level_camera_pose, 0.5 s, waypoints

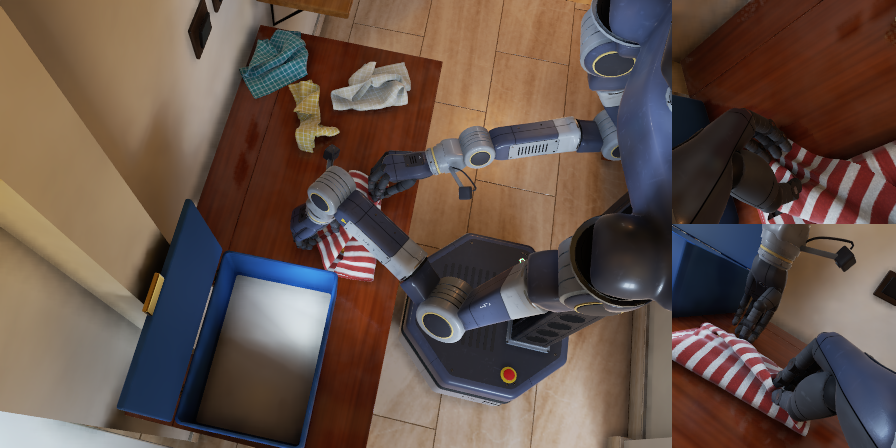R 115 1192 549, -50 84 -22, -86 -51 0, 0, tips 14 39 124, 21 50 126, 3 49 125, -13 47 121, -28 49 110. L -1 1198 469, 43 90 -3, 90 -43 -8, 34, tips 15 -23 124, 21 -71 125, 4 -72 125, -13 -72 121, -27 -74 109. Base. Camera 1233, 2 93 37, 100 -2 0
R529798387450584478414449500000t500500500i500500500m500500500r500500500l500500500 L500799367543590497590457492034t500500500i500500500m500500500r500500500l500500500 B500500500

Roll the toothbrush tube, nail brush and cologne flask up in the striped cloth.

R529798387450584478414449500001t505531485i498481491m501491495 L500801367542590497590457492034
